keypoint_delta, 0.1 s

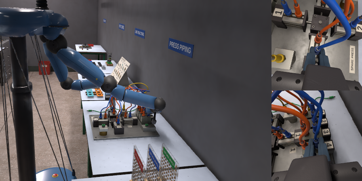R 130 631 1598, -19 56 81, 97 -2 24, 12. L -122 669 1734, 18 76 -63, -97 2 -25, 12. Base. Camera 1559, 2 29 96, 100 -7 0

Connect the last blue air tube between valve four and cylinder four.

R502517503510507498487508492 L503516498506506510483508504 B500500500
